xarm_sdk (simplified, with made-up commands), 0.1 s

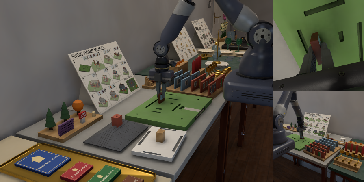R 458 103 57, 0 1 -100, -100 2 0, 13. Base. Camera -65 1354 509, 44 -84 -30, -89 -46 -1
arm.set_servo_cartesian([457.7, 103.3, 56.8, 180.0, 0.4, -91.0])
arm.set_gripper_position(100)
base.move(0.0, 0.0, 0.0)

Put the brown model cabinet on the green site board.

arm.set_servo_cartesian([457.5, 103.5, 56.3, 179.9, 0.3, -91.0])
arm.set_gripper_position(193)
base.move(0.1, 0.0, 0.0)
